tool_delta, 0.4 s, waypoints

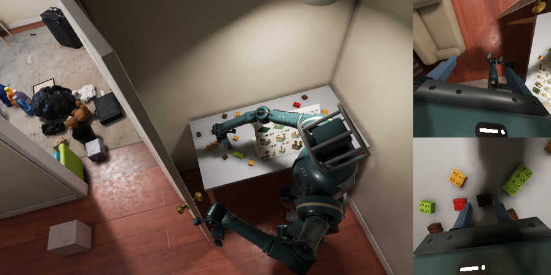R -79 1571 991, 25 96 9, 32 0 -95, 47. L -100 1134 299, 0 100 0, 21 0 98, 110. Base. Camera 1625, -12 82 55, 99 14 0

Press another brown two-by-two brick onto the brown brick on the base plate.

R493502529500500501460 L500500500 B500500500
